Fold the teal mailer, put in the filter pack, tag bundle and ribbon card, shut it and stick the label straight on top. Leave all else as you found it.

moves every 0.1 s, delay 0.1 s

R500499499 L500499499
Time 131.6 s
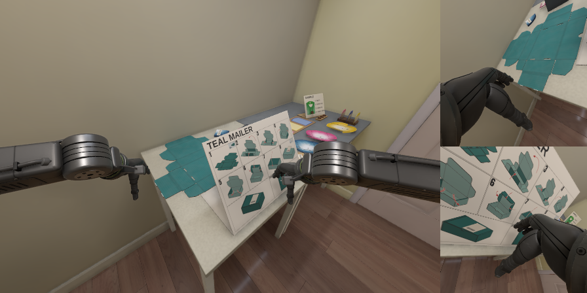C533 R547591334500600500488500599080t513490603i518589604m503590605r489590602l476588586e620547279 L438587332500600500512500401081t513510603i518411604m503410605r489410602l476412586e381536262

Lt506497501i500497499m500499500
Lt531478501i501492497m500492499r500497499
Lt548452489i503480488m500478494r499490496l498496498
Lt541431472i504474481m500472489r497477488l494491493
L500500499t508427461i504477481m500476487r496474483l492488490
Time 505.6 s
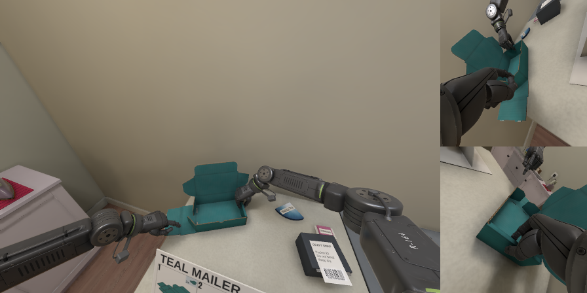C533 R522651357498600500401498488002t513527604i514546606m505537553r491536547l482535543e588583307 L448640321510599508422513439000t527435579i524408602m504466554r491469549l481468546e377579252

Rt500499500i500502500
Rt500496499i499507499m500500501r500499501l500499501
Rt500490500i499513500m500499504l500500502
Rt500486500i499517500r500499505l500499503
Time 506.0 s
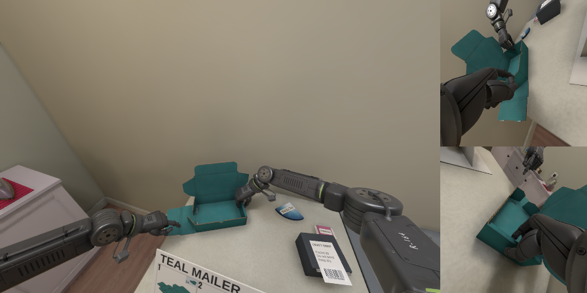C533 R522651357498600500401498488007t512524604i514551605m505537554r491535548l481535543e588582307 L448640321510599508422513439000t527435579i524408602m504466554r491469549l481468546e377579252

Rt500484500i499518500m500498504r500499504l501497503
Rt500483500i500517500m500500505l501498504
Rt500487500i500513500r500500502
Rt500493500i500508500m500501503l500501502
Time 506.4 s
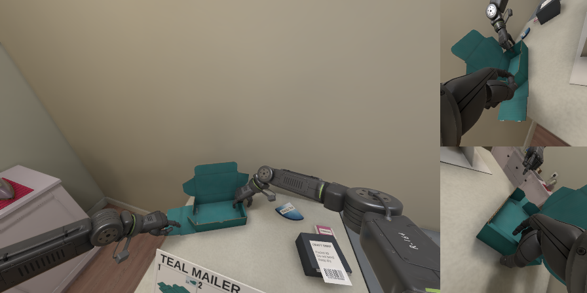C533 R522651357498600500401498488037t512504604i513573605m505536560r491534552l482532548e588582307 L448640321510599508422513439000t527435579i524408602m504466554r491469549l481468546e377579252

Rr500500502l500500502
Rm500500501
Rr500500502
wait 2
R501498499
R501491499
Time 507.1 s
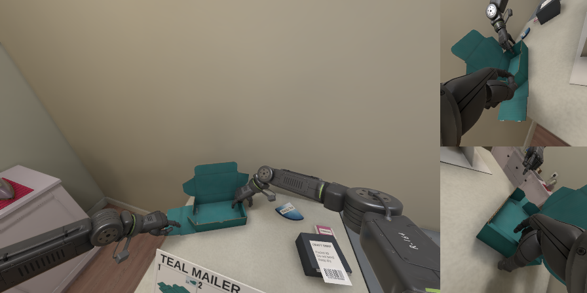C533 R522651357498600500401498488045t512500604i513579605m505536562r491534555l482533550e588582307 L448640321510599508422513439000t527435579i524408602m504466554r491469549l481468546e377579252

R501484499
R501478499
R500476500
R495478500e500487504
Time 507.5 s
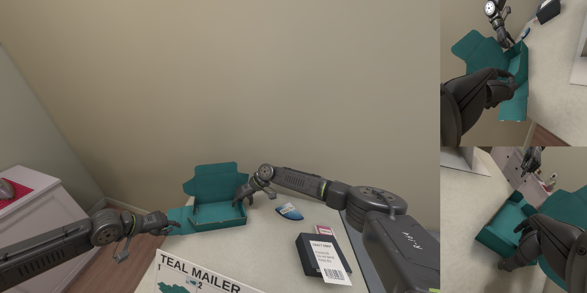C533 R523647357498600500401498488045t512500604i513579605m505536562r491534555l482533550e590581307 L448640321510599508422513439000t527435579i524408602m504466554r491469549l481468546e377579252

R488483500499501500500 L500501500
R478488500 L497508503
R470494500 L494515507
R467501499500501500500 L492520509
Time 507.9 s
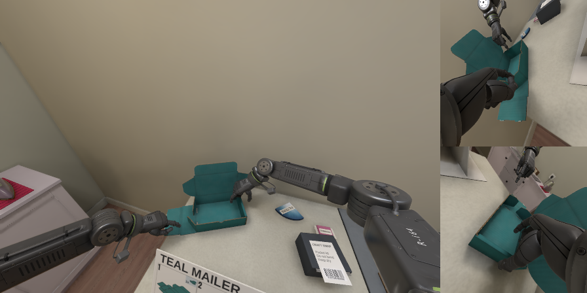C533 R519641357498600499401498489045t512500604i513579605m505536562r491534555l482533550e589577309 L448641322510599508422513439000t527435579i524408602m504466554r491469549l481468546e377579253

R468508499 L494521511500500499500
R474517498501501499500 L500519511500501499500
R480525497 L508517511501502500500
R486530497 L513515510501503500500
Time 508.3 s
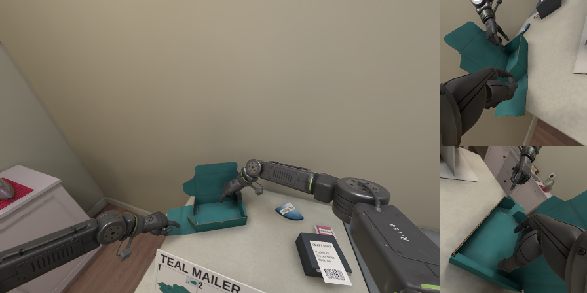C533 R509643357499600499401499490045t512500604i513579605m505536562r491534555l482533550e582579312 L446648326511599508422514439000t527435579i524408602m504466554r491469549l481468546e379582255

R490532497500500499500e481515502 L514514509501504500500
R494531498 L510509506500503500500
R497528498 L505504503
R500519498
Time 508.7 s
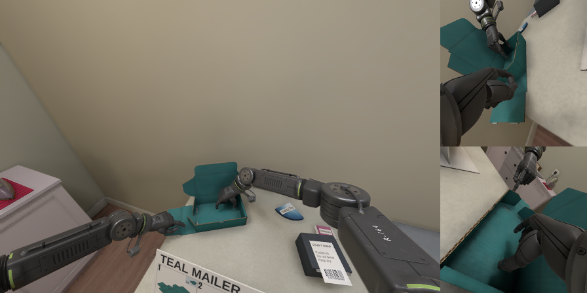C533 R504654356500600499401500490045t512500604i513579605m505536562r491534555l482533550e576584312 L450653329512599508419514443000t527435579i524408602m504466554r491469549l481468546e382586260

R500509498
hold
hold
hold
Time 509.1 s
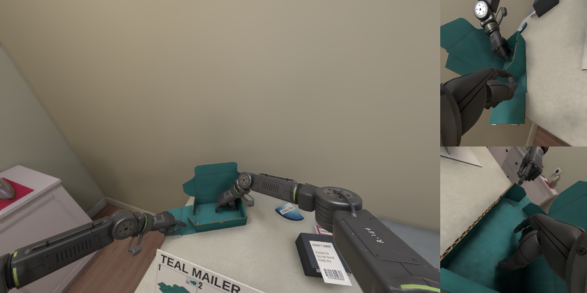C533 R504659356500600500401500490045t512500604i513579605m505536562r491534555l482533550e574587312 L450654329512599508419514443000t527435579i524408602m504466554r491469549l481468546e382587260

R501506500
R502512500 L502500502500501500500
R502512499 L510499515500505500500
R502507499501500500500 L521499529500510501500
L534499533500515500500
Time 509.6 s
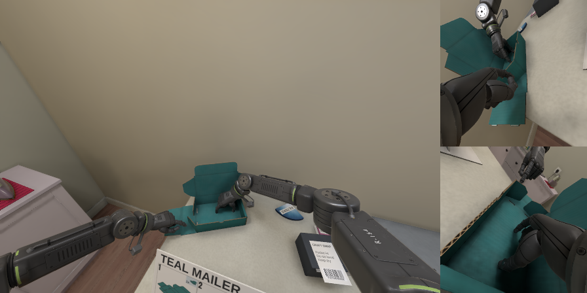C533 R504661357500600500401500490045t512500604i512579605m505536562r491534555l482533550e573589312 L451654331512599508418514444000t527435579i524408602m504466554r491469549l481468546e383587262

L542499527500518500500
Rt501500500 L544499509501517500500e527509530
L541500493501514500500i500500499e519505520
Ri500499500 L528500488501509500500
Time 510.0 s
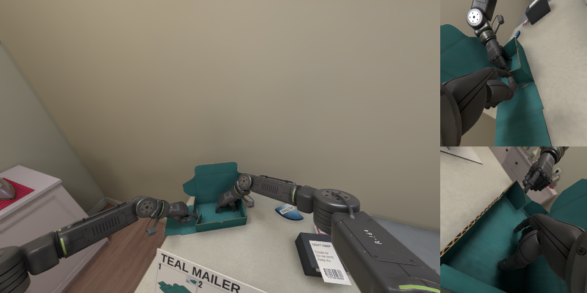C533 R504661357500600500401500490045t513500604i513579605m505536562r491534555l482533550e573589312 L463654340513599505409514461000t527435579i524408603m504466554r491469549l481468546e393592275

L515500492500504500500i501498499
Li501498499
hold
Lt501500500
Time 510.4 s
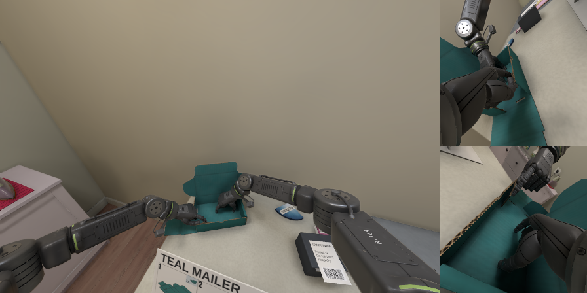C533 R504661357500600500401500490045t513500604i513579605m505536562r491534555l482533550e573589312 L470654338513599505406514468000t527434579i524408602m504466554r491469549l481468546e396592277

L500500499
Rt500501501
Ri499498501 L498500500
L489500507500497500500
R501507499500500499500 L478499513500494500500t502500501
R501507499 L467499511500491500500t501500500i500500501
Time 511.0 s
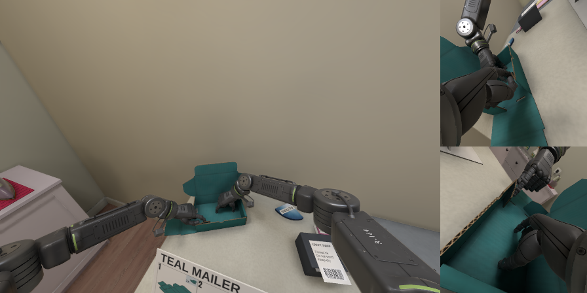C533 R504660357500600500401500490044t512500605i512579606m505536562r491534555l482533550e573589312 L468654339513599505407514466000t528434579i524408601m504466554r491469549l481468546e395592277

Rt501510501i501488501m500500499r500500499l501500499 L462499504500489500500t499500500
Rt501521500i501478500m500500497r500500498l501500498 L457500501500490501500t499500500
Rt502531497i502468497 L455499504500494502500
Rt502531497i503468497m500500497r500500498l501500498 L454498511499498503500
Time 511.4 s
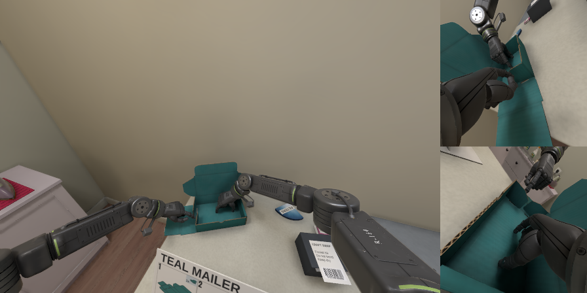C533 R504660357500600500401500490038t512505606i512575606m505536560r491534554l482533549e573589312 L455653341512599506411514456000t527434579i524407602m504466554r491469549l481468546e390591272

Rt501519497i502479497m500500497r500500498l501500498 L456498516498501503500
Rt499490500i500501499m500500503r500500502l500500501 L470498514
Rt499480501i500509499r500500502l500500503 L485499508
Rt499477501i500516499
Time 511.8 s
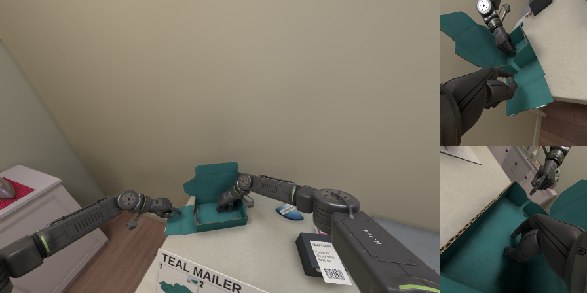C533 R504660357499600500401499490014t513523604i513564605m505536560r492534554l482532548e574589312 L442653345510599504411511456000t527434579i524407602m504466554r491469549l481468546e389589270

Rt499476500i500520499r500500501
Rt499475500i500520499r500500501
Rt499475499i500515499
Rt500478498i500499501
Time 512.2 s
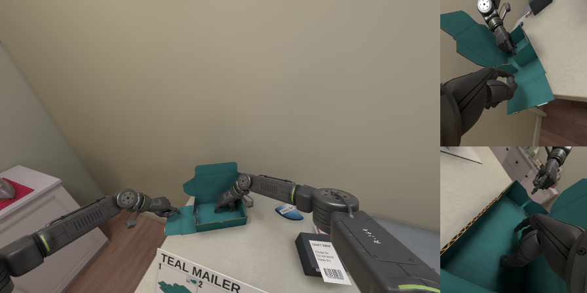C533 R504660357501600501401501490041t513507605i513585604m505536562r492534555l482533550e573588312 L441653345510599504411511456000t527434579i524407602m504466554r491469549l481468546e389589270

Rt500482497i500493502
Ri500490501 L503500501
Rt500497499i500487502
Rt500501500i500485503 L501500500
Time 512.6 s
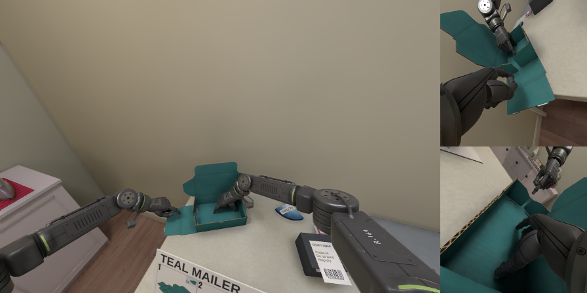C533 R504661357500600500401500490062t512488603i512589603m505536562r492534555l482533550e573589311 L441653345509599504411510456000t527434579i524407602m504466554r491469549l481468546e388589270

Rt500504501i501483503
Rt500507501i501482503
Rt500509501i501481502
Rt500509501i501480502 L490504498502500497500
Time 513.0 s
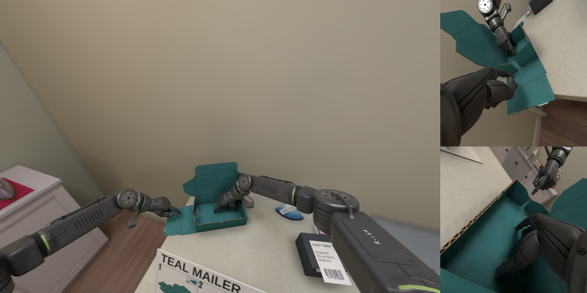C533 R504661357500600500401500490057t512491603i512585604m505536562r492534555l482533550e573589311 L441653345510599504411510456000t527434579i524407602m504466554r491469549l481468546e389589270

R502506499t500509501i501481502 L469511494505499492500e492508482
R501507499t501508501i502482502 L452522491507497486500e492516473
Rt501509501i502482502 L447530489509495483500
Rt501508501 L458538492509495482500
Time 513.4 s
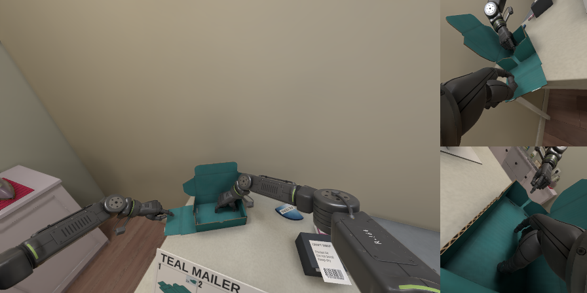C533 R504660357499600500401499490048t512497604i512579605m505536562r492534555l482533550e573589312 L431657343520598510413522455000t527434579i524407602m504466554r491469549l481468546e387591265

L473545495509496483500
Rt500505501 L493540498508498486500
Ri501487501 L509527501506500491500
Ri501488501 L519512503504502494500
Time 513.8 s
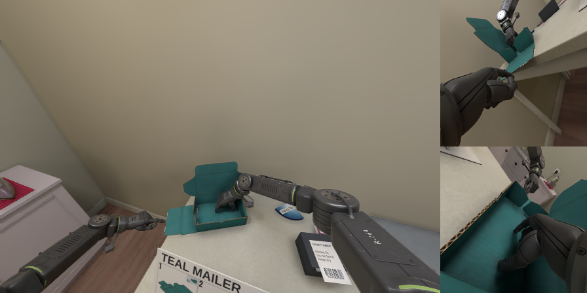C533 R504660357499600500401499490043t513500604i513577606m505536562r492534555l482533550e573589312 L423670342538590521422543455000t527434579i524407602m504466554r491469549l481468546e393604261

L523504505503503496500
Ri501488500 L521496506503504496500
L517486507503507494500i500499499
Ri501489500 L517476508503509493500
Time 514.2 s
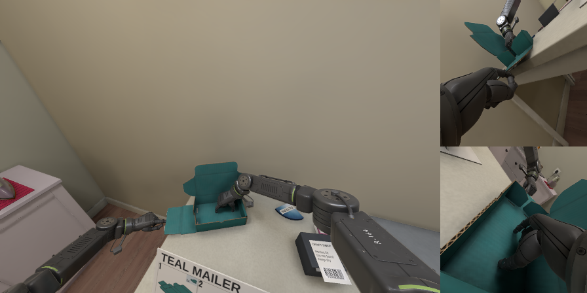C533 R503660357499600500401499490043t513501604i513577606m505536562r492534555l482533550e573589312 L430672344543587523423549460000t527434579i524408603m504466554r491469549l481468546e398608263

L521470509503512492500
Rt500504500 L528467510503512493500e506492518
L535464510502511496500i501500500
Ri501490501 L540462509499508501500
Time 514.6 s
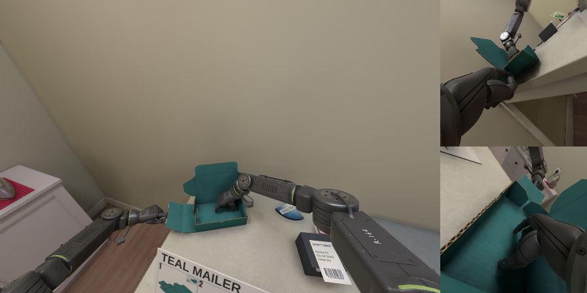C533 R504660357499600500401500490043t513501604i513577605m505536562r492534555l482533550e573589312 L437662347554582520423557472000t527434579i524408602m504466554r491469549l481468546e400607268

L543461508497504508500
Rt499503501i500490501 L544464506496501514500i501498499
Ri500490501 L543469505495500518500i500497499
Ri500491501 L540475503494499520500e493469520
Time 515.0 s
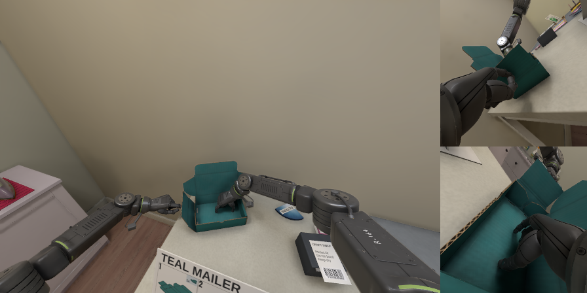C533 R504660357500600500401500490043t513501604i513577606m505536562r492534555l482533550e573589312 L452649350543589514415545474000t527434579i524413604m504466554r491469549l481468546e396599272

R503509499 L536480502494499520500i501494498e498467525
Rt500502500i501497501 L533484502494499521500i501491497
Ri501504500 L530488503494499521500i502488496
Rt501500499i501507500 L522492503495499517500i502488496
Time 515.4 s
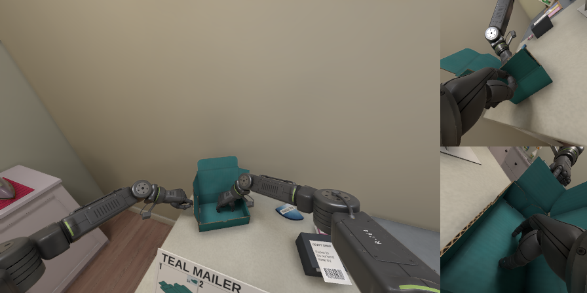C533 R504660358499600500401499490036t512503605i513567606m505536562r492534555l482533550e573589312 L461644350523597508408525470000t527434579i522419605m504466554r491469549l481468546e396591278

Ri501508500 Li503485495
Rt501498500i501510500 L508500501498500504500i503480495
Rt500497501i501513500 Li504478494
Rt500497500i501515499 Li504476493
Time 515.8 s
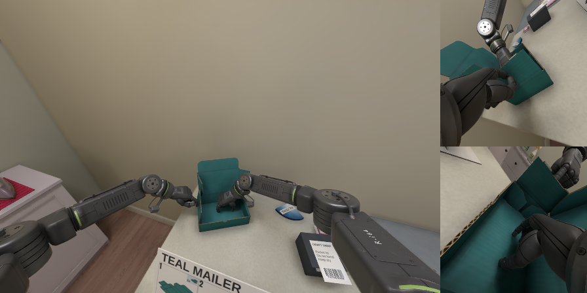C533 R504660358499600501401499490037t513502604i513568606m505536562r492534555l482533550e574589312 L464642351512599504406513469000t527434579i522424606m504466554r491469549l481468546e398585284

Ri501517499 Li504473491
Ri501518498 Li505472490
Ri501519498 Li505470489
Ri501521497 Li505469488
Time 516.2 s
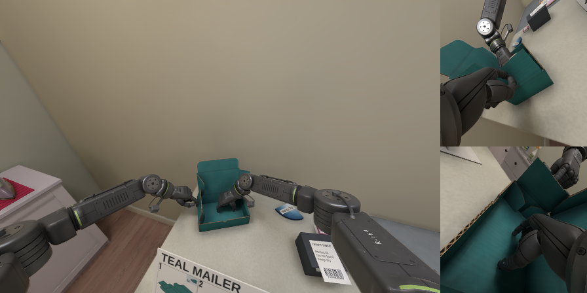C533 R504660358499600501401499490040t513500604i513570606m505536562r492534555l482533550e574589312 L464642351512599504406512469000t527434579i522423605m504466554r491469549l481468546e398585284

Ri501522496 Li505469487
Ri501519495 Li505467486
Rt500505501i500507498 Li504471485
Rt500509501i500501500 Li503476486
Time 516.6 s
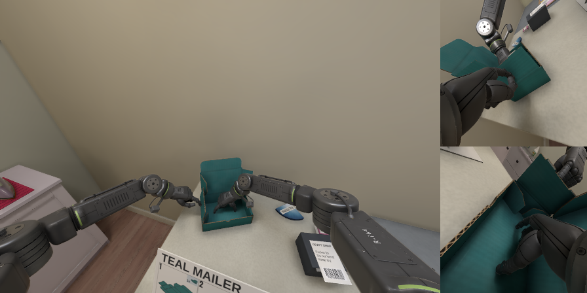C533 R505661357502600501401502490059t513492603i514592602m505536562r492534555l482533550e573588312 L464642350512599504406512469000t527434579i525406601m504466554r491469549l481468546e398585284

R501504498t500511502i499496502 L499501498501500498500i503478485
R500503498t501512502i500494502 L491503495502499493500
Rt501513502i500493502 L488503492503498489500i502485489
Rt501513501i500491501 L489500490504498486500i501491493
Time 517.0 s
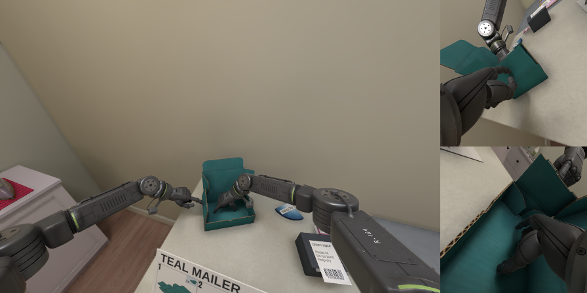C533 R504661357502600501401502490055t512495604i513589604m505536562r492534555l482533550e573588312 L463643349516599505406517469000t527434579i527391592m504466554r491469549l481468546e396586282

Rt501513501i500490501 L495496489505499485500i500497498
R501504498t501512501i500490502 L501493489505500484500i500501501
Ri500490502 L504493492504500487500i500502502
Ri500490501 Li500503503
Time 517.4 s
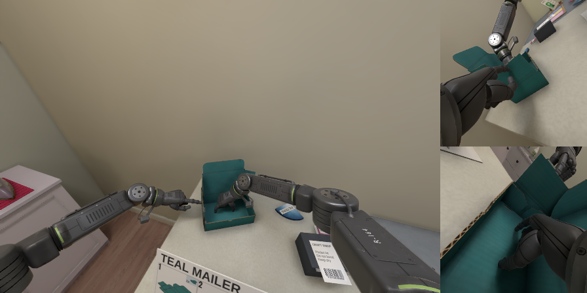C533 R504661357501600501401501490045t513502605i512583604m505536562r492534555l482533550e573588312 L462641346533594511411535469000t527434579i527388590m504466554r491469549l481468546e392591274

Li500504504
Ri501491501 Li499506505
Rt501504500 Li499507505
Rt500503500 Li499506504
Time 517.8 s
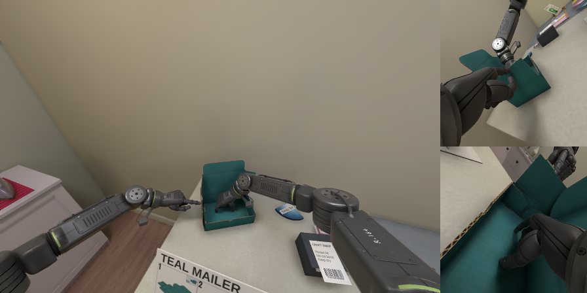C533 R504660357501600501401501490040t513504605i512578605m505536562r492534555l482533550e573588312 L462640346537592513413539470000t527434579i526394595m504466554r491469549l481468546e392593272

Li499506504
Rt500501500i500496501l500499495 Li499506503
Li499507503
Li499505502
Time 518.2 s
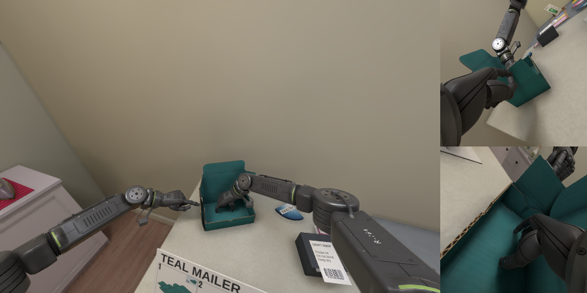C533 R504660357500600500401500490039t513505605i512576605m505536562r492534555l482532548e573588312 L462640346537592513413539470000t527434579i525403600m504466554r491469549l481468546e392593272

Ri501497501 Li500503501
Ri501498501 Li500503501
Li500503501
Li499503501
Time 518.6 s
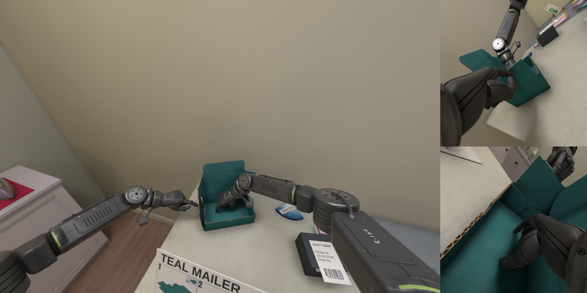C533 R504660357500600500401500490039t513505605i512576606m505536562r492534555l482531546e573588312 L462640346537592513413539470000t527434579i524408602m504466554r491469549l481468546e392593272

hold
hold
Li500499499
hold
